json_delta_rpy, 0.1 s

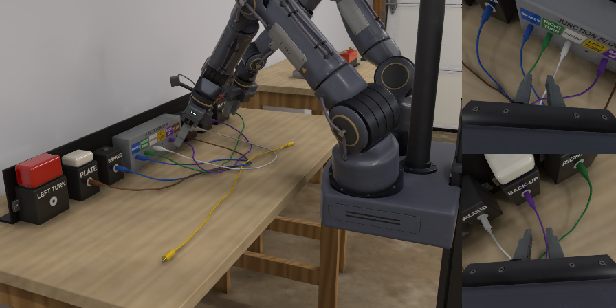R 601 -287 83, 47 -20 -86, -41 -91 -1, 23. L 594 46 84, 48 16 -86, 33 -94 1, 23. Base. Camera -153 1259 530, 41 -85 -33, -90 -43 -2

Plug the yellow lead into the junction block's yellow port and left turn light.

{"right": {"position": {"x": -9.3, "y": 3.0, "z": -0.6}, "rotation": {"roll": 0.1, "pitch": 0.2, "yaw": -4.0}}, "left": {"position": {"x": -10.5, "y": 18.2, "z": -0.4}, "rotation": {"roll": 0.0, "pitch": 0.2, "yaw": 3.3}}}
